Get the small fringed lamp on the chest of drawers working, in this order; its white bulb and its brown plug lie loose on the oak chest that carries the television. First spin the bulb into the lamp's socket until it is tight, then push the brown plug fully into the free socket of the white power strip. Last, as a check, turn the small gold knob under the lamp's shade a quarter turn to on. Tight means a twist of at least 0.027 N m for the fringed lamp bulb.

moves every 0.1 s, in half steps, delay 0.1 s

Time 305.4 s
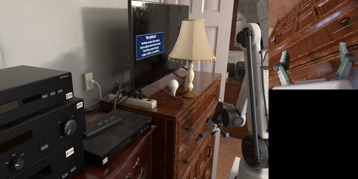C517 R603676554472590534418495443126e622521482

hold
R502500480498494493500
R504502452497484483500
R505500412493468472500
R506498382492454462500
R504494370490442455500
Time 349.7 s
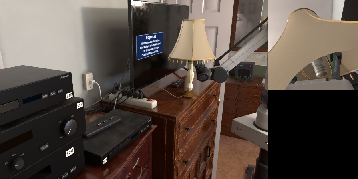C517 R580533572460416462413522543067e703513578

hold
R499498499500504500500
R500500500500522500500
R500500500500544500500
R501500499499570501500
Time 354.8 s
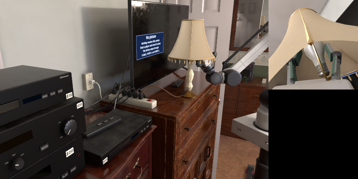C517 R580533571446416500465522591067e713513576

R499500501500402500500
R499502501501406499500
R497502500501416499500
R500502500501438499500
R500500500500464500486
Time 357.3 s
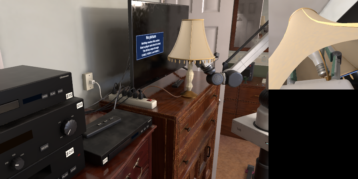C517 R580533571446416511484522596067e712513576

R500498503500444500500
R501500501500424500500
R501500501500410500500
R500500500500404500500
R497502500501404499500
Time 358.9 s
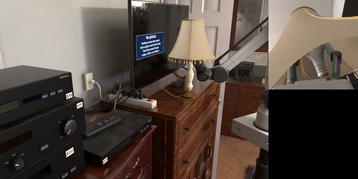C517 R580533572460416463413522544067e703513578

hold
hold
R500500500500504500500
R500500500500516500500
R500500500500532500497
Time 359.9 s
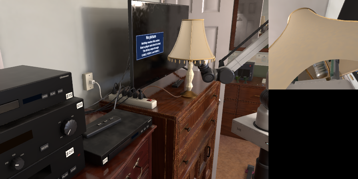C517 R580533572450416478432522570055e709513576

R501500501500502500500
hold
hold
hold
R500500500500522500500
R500500500500546500500
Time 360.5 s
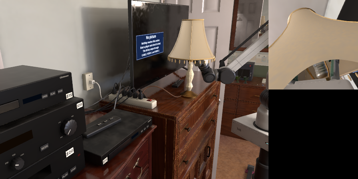C517 R580533572449416480435522573055e710513576

R500500500500570500500
R500500500500584500500
R500500500500584500500
R500502497500578500500
R499502499499554499500
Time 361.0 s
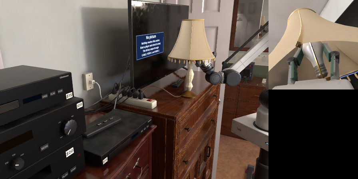C517 R580533572446416506477522595055e712513576

R500502500499530499512
hold
hold
hold
R500498500500496500500
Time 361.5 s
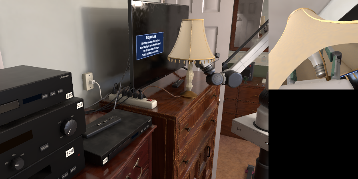C517 R580533572448416516495522597067e710513576

R500498500500480500500
R500498500500458500500
R500498500500436500500
R500500503500418500500
R499500501500410500500
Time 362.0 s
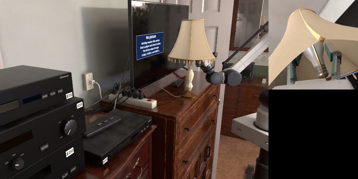C517 R580532572446416503471522593067e712513576

R499502501500404500500
R499502501500410500500
R499502501501418499500
R499502501501442499500
R500500500501466499486
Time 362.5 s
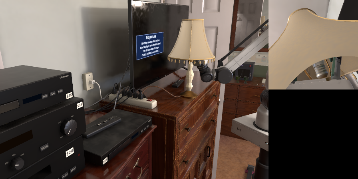C517 R580533573454416471422522559067e708513577

hold
hold
R500500500
R500500500500502500500
R500500500499516501495
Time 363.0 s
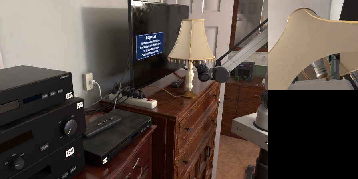C517 R580533573457416466417522551056e705513577

R500500500499536501500
R500500500499562501500
R501500499500580500500
R501500499500590500500
R501500499500594500500
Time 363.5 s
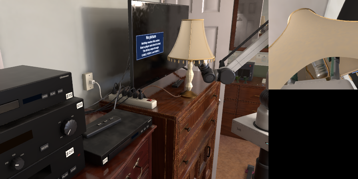C517 R580533573449416483439522576056e710513576

R500500497501590499500
R500500497500582497500
R500502497500562497500
R499502499499538499500
R499502499499516499511
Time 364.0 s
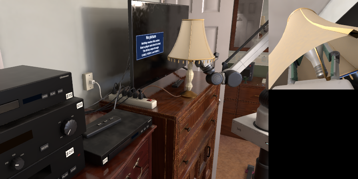C517 R580533572447416513490522597056e711513576

hold
hold
hold
R501498501500488500500
R501498501500468500500
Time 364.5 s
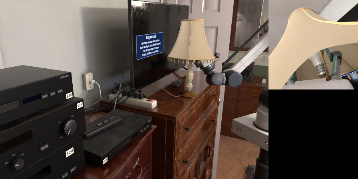C517 R580533572447416516494522597068e711513576

R501498501500444503500
R500498503499424501500
R499500501500412500500
R499500501501406499500
R499502501501408499500
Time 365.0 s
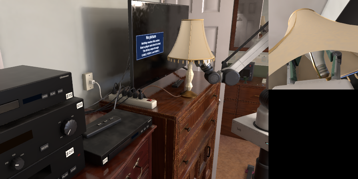C517 R580532572447416492452522585068e713513576

R497502500501416499500
R497502500500432500500
R500500500500456500500
hold
hold
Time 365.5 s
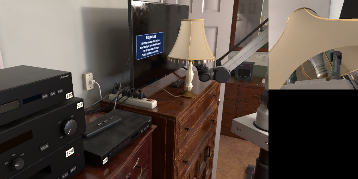C517 R580533573456416467418522552068e705513577

hold
hold
R499500501500504500485
R500500503500510500500
R500500503500528500500
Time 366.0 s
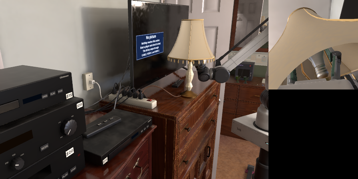C517 R580533573457416467417522552061e705513577

R499500501500548500500
R500500500500570500500
R500500500500584500495
R501500499500592500500
R503500497500594500500
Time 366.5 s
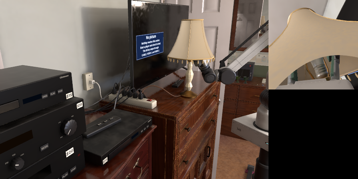C517 R579533573448416487445522580057e710513576

R500500497499588499500
R500502497499578499500
R499502499499554499500
R500502500499530499510
hold
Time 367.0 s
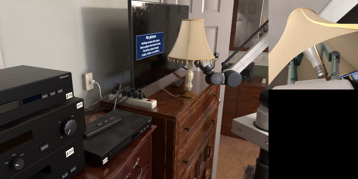C517 R579533573448416516495521598057e710513576

hold
hold
hold
R500498500500484500500
R500498500500462500500
R501498501500436500500
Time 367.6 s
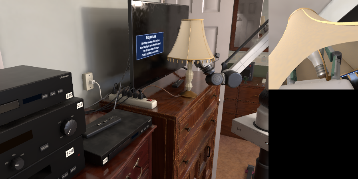C517 R580533572448416515493522597067e711513576

R500498503500420500500
R499500501500410500500
R499502501500406500500
R499502501500408500500
R499502501501418499500
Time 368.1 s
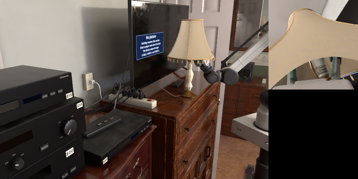C517 R580532573447416488446522582067e711513576

R497502500501438499500
R499502499501464499486
hold
R501500499
hold
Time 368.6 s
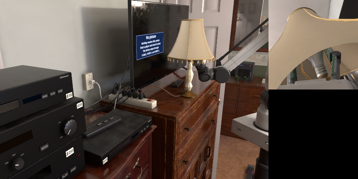C517 R579533573456416468419522554058e705513577

hold
R501498501499512501500
R500498500499528501497
R501498499500548500500
R501498499500564500500
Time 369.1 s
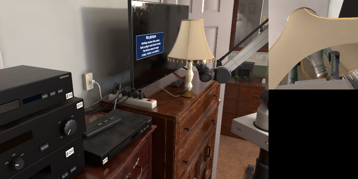C517 R579533573453416472423522560055e706513577

R503498500500574500500
R501498499500578500500
R501500499500576500500
R501500499499568499500
R499500499499550499500
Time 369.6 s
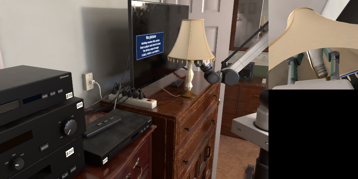C517 R580533573446416498463522590055e712513576

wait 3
R501500499
hold
hold
R501500499500514500500
R503498497500528500500
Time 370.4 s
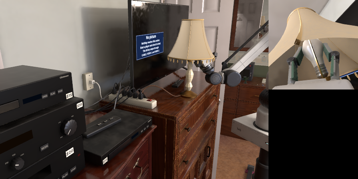C517 R580533573446416507479522595055e712513576

R503498497500538500500
R501498499499538499500
R500500500499528499500
hold
R500500500499506501500
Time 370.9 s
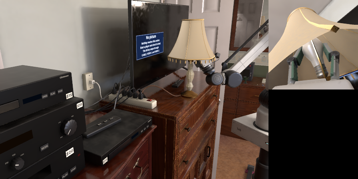C517 R580533573448416518500522598055e710513576

hold
hold
hold
R501500499500502500500
R503500497500506500500
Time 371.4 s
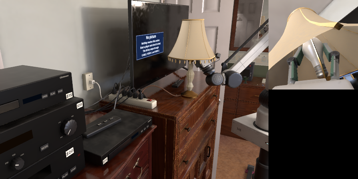C517 R580533573449416520502522598055e709513575

R503500497500512500500
R501500499500514500500
R500500500500512500500
R500500500
hold
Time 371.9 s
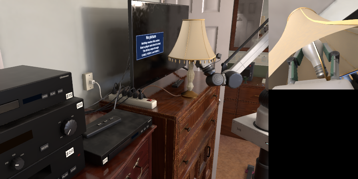C517 R581533572451416524509522597055e708513575

hold
hold
R499500499500512500500
R499500499500522500500
hold
R499500499500512500500
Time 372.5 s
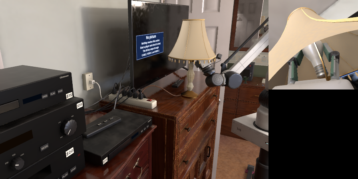C517 R580533572453416527516522596055e707513575

hold
hold
hold
R500500503500502500512
hold
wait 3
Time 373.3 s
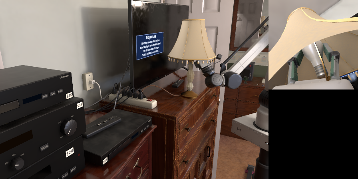C517 R580533572454416529520522595055e706513574

hold
hold
hold
R501500499500498500500
R503498497500488500500
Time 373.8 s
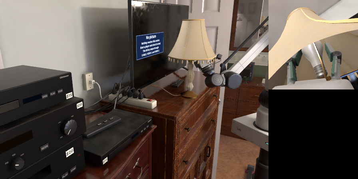C517 R580533572454416529520522595067e706513574

R503498494500476500500
R504498496500470500500
R501500499500470500500
R500500500501472499500
R500500500501472499500
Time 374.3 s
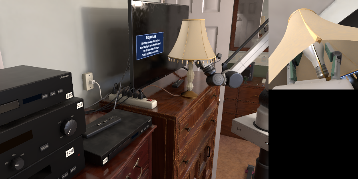C517 R581533572450416520502522597067e710513575

R501500501500472500500
R500500500500470500500
R500500500500470500500
R500500500500468500500
R501500501500470500500
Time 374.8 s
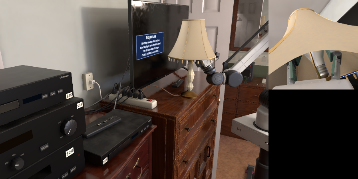C517 R581533572447416510484522596067e712513576

R500500500500470500500
R500500500500472500500
R500500500500472500500
R500500500500470500500
R499500501500470500500
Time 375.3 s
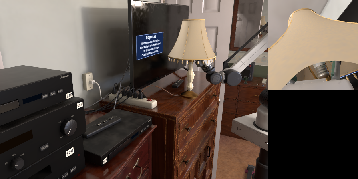C517 R581533572446416499464522591067e714513576

R500500500500476500500
hold
hold
hold
hold
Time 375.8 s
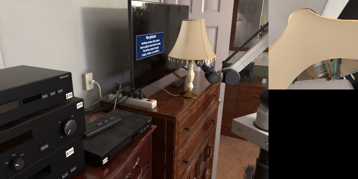C517 R581533572446416492453522585067e713513576

R499500501500502500486
R499500501500504500500
R499502501
R500506500
hold
hold
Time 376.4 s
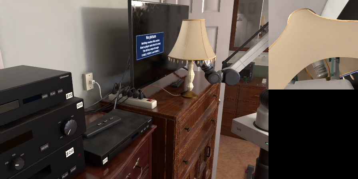C517 R581533572446416493454523586056e713513576

R500506500501504499496
R500506500501508499500
R500506500501512499500
R500506500501512499500
hold
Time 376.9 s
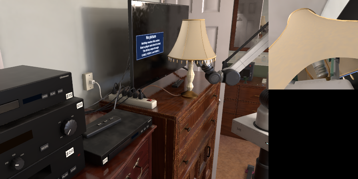C517 R581533572446416496458523588056e713513576

R500506500500506500500
hold
hold
hold
R500502500
R500500500501502499511
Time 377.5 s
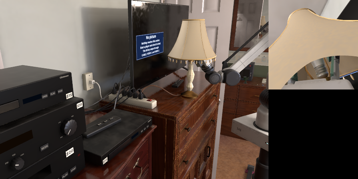C517 R581533572446416497459523588056e713513576

hold
hold
hold
R500500500500502500500
R500508497503510500500
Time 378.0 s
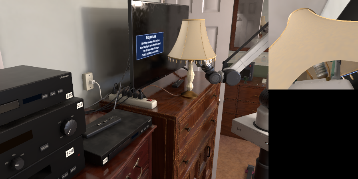C517 R581533572445416496460522589067e714513576

R501518493506518497508
R500528494508524494500
R501532496508526488515
R501534501509526484500
R503536506508526480508
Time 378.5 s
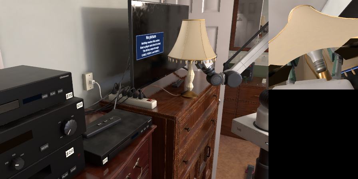C517 R581536571443418500471520594081e712513576

R503538508506524479500
R502542510508522477500
R500542506506520476500
R500544506506520476500
R503542500505522474500
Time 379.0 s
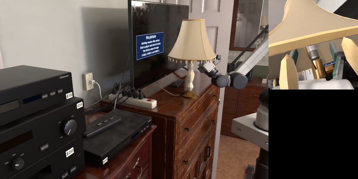C517 R581544573432427506491517598089e717513576

R504542498505522474500
R507540493502522474500
R511540491502522474500
R516540485501522476500
R522540482502522474500
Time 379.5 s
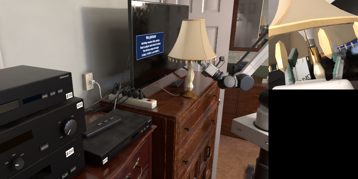C517 R583554572421441518511515598089e724513578

R529538478500524473500
R534538475502526472489
R539538470502528472500
R545538466503528470489
R558542461500512470500
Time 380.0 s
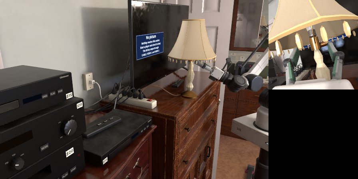C517 R588561568416454530529511595078e730514582

R571544456499494472496
R572542455498474476500
R562536454498462482500
R544530453500454489500
R531524452501450493495
